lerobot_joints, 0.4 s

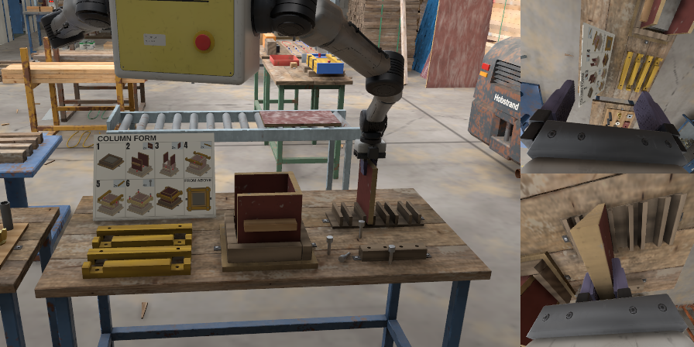R joints 54 40 -93 49 85 -53 -6, 546 -431 188, 0 -1 -100, 31 -95 1, 18. L joints 65 48 -59 121 83 -101 -5, 450 200 570, 4 -13 -99, -95 -31 0, 94. Torso joints 642. Camera -1210 -423 826, 91 19 -36, 21 -98 2
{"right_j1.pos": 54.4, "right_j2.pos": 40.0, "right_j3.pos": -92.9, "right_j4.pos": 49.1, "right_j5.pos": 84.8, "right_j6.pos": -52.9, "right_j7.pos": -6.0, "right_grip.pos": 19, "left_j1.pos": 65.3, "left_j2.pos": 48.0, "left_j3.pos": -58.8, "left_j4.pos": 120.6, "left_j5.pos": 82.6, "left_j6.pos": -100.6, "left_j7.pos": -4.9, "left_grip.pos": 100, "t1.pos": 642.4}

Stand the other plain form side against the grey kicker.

{"right_j1.pos": 61.2, "right_j2.pos": 49.4, "right_j3.pos": -96.8, "right_j4.pos": 72.1, "right_j5.pos": 79.2, "right_j6.pos": -57.8, "right_j7.pos": 9.3, "right_grip.pos": 0, "left_j1.pos": 65.4, "left_j2.pos": 48.0, "left_j3.pos": -58.8, "left_j4.pos": 120.6, "left_j5.pos": 82.7, "left_j6.pos": -100.7, "left_j7.pos": -4.8, "left_grip.pos": 100, "t1.pos": 641.7}
